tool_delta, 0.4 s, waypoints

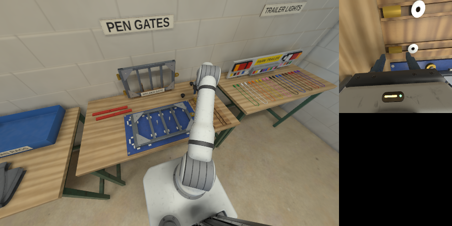R 247 702 781, 0 100 0, 32 0 -95, 58. Base. Camera 776, 0 78 63, 100 0 0

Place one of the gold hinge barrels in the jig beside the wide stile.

R500500548501500502500 B500500500
